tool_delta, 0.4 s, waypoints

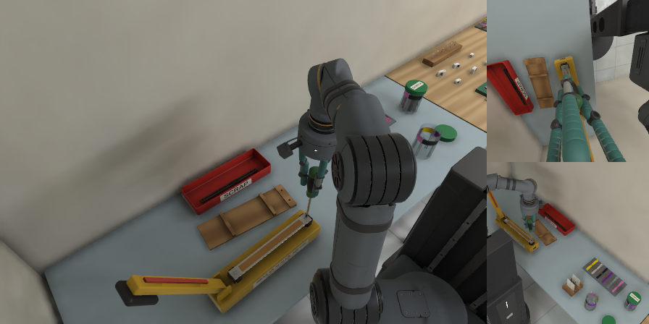R 146 692 535, 0 100 0, 92 0 -40, 31. Base. Camera 924, -3 75 66, 100 4 0

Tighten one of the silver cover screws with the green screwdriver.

R501497500501500389489 B499500500
